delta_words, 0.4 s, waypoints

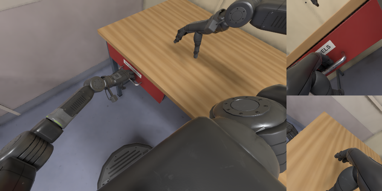R 218 358 448, 0 100 0, -61 0 79, 96, tips 15 -12 123, 21 106 124, 3 106 125, -12 107 122, -28 104 103. L -38 592 404, 31 91 28, -67 42 -62, 57, tips 15 -11 124, 21 -82 126, 4 -83 126, -13 -83 122, -28 -85 109. Base. Head -34 54. Camera 1264, 7 87 48, 100 -8 0

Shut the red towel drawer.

R right 0 tipaway 0 close 1t500500500i500500500m500500500r500499500l500500500 L right 6 away 5 tipaway 0 open 1t500500500i500500500m500497500r500501500l500500500 B500500500
